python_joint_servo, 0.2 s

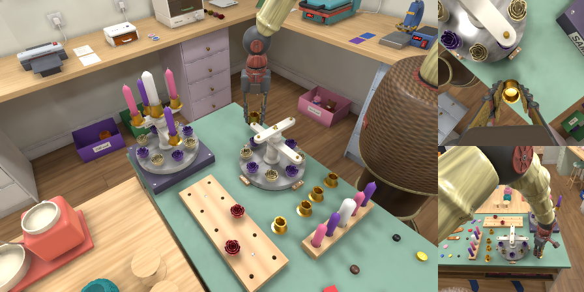R joints -9 27 34 90 1 29 -91, 587 88 62, 0 0 -100, 99 16 0, 36. Torso joints 279. Camera 468 812 639, 25 -67 -70, -96 -28 -7
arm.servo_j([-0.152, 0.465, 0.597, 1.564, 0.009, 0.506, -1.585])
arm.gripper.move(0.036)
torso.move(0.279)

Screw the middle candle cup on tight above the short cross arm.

arm.servo_j([-0.175, 0.389, 0.573, 1.602, 0.007, 0.570, -1.725])
arm.gripper.move(0.027)
